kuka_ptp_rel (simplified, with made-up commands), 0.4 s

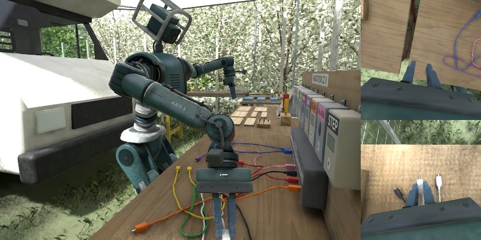R joints 87 72 -111 65 68 -58 81, 463 -682 63, 14 -48 -87, -96 -27 -1, 14. L joints 62 94 -48 130 93 -90 36, 340 373 232, 20 -1 -98, -2 -100 0, 28. Torso joints 395. Base. Camera 530 -1119 368, -33 93 -18, 94 33 -2

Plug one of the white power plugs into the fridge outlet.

R: PTP_REL {A1 9.41, A2 5.27, A3 -1.59, A4 20.07, A5 -5.47, A6 -6.13, A7 -1.07}
R: GRIP(0.0)
L: PTP_REL {A1 0.22, A2 -0.04, A3 -0.22, A4 -0.01, A5 -0.02, A6 -0.03, A7 0.01}
